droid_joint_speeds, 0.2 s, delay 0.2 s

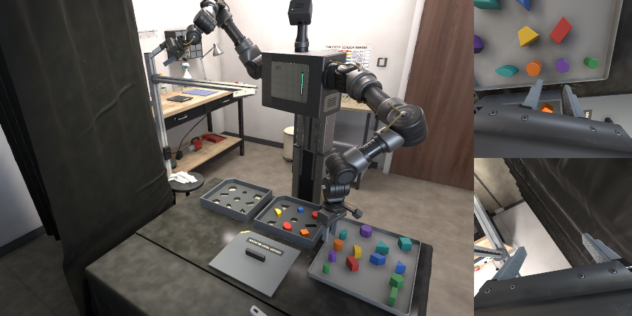R joints 161 32 -147 121 -81 -12 -130, 528 -471 657, 60 -62 -50, 80 44 41, 110. L joints 70 60 -106 98 -58 -14 30, 415 447 90, -1 0 -100, 100 -8 -1, 40. Torso joints 859. Base. Camera 1201 874 815, -58 -69 -43, -75 66 -4

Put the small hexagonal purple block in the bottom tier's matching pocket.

[0.00, 0.00, 0.00, 0.01, 0.00, 0.00, 0.01, 0.00, -0.11, -0.07, -0.01, -0.20, 0.13, 0.04, -0.12, 0.64, 0.001, 0.000, 0.000, 0.00]
